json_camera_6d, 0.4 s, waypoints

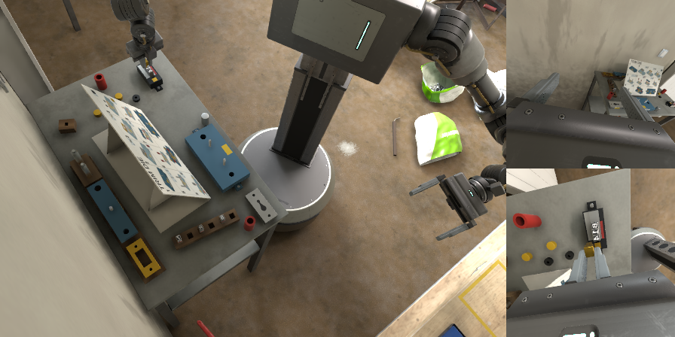R -365 -362 1377, -19 33 93, 77 -53 35, 15. L 423 110 973, -91 40 -9, -41 -86 31, 110. Base. Camera 1231, 9 -44 -90
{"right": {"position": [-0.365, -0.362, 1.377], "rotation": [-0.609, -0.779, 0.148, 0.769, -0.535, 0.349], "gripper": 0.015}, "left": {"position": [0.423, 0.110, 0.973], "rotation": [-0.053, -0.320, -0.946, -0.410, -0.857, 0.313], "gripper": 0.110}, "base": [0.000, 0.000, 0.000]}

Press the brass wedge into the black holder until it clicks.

{"right": {"position": [-0.351, -0.342, 1.420], "rotation": [-0.570, -0.804, 0.171, 0.802, -0.498, 0.329], "gripper": 0.000}, "left": {"position": [0.423, 0.110, 0.973], "rotation": [-0.053, -0.320, -0.946, -0.410, -0.857, 0.313], "gripper": 0.110}, "base": [0.000, 0.000, 0.000]}
